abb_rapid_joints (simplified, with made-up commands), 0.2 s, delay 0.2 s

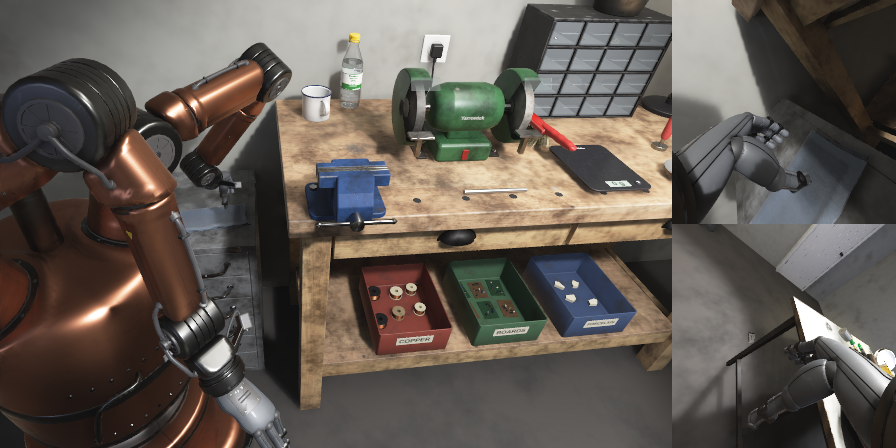R joints -52 65 -26 120 37 -25 1, 428 40 787, 0 0 -100, 100 0 0, 81, tips 13 -10 103, 18 89 104, 3 90 105, -11 90 102. L joints 89 59 -31 127 -8 -64 49, -163 510 693, 3 14 -99, 59 -81 -10, 55, tips 12 -6 104, 18 -73 105, 3 -73 105, -11 -73 102. Torso joints 95. Camera 684 -178 1472, -43 65 -63, 80 59 6
T_ROB_R: MoveAbsJ [-51.5,65.5,-25.7,120.5,36.6,-25.1,0.9], v10, fine, tool0;
T_ROB_R: g_MoveTo 80.6;
T_ROB_R: Set_thumb [12.5,-10.3,103.3];
T_ROB_R: Set_index [17.8,89.0,104.3];
T_ROB_R: Set_middle [3.3,89.6,105.3];
T_ROB_R: Set_ring [-10.6,89.9,102.2];
T_ROB_L: MoveAbsJ [88.8,58.8,-31.1,127.3,-8.4,-63.7,49.3], v10, fine, tool0;
T_ROB_L: g_MoveTo 54.6;
T_ROB_L: Set_thumb [12.3,-5.8,104.1];
T_ROB_L: Set_index [17.9,-72.7,105.0];
T_ROB_L: Set_middle [3.3,-73.2,105.1];
T_ROB_L: Set_ring [-10.7,-73.1,101.9];
Set_torso [94.7];

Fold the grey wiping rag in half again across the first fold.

T_ROB_L: MoveAbsJ [89.2,60.7,-35.9,123.6,-23.4,-67.7,42.9], v100, fine, tool0;
T_ROB_L: g_MoveTo 34.2;
T_ROB_L: Set_thumb [13.2,-19.2,104.3];
T_ROB_L: Set_index [17.9,-61.2,105.1];
T_ROB_L: Set_middle [3.3,-65.2,105.2];
T_ROB_L: Set_ring [-10.7,-60.3,102.0];
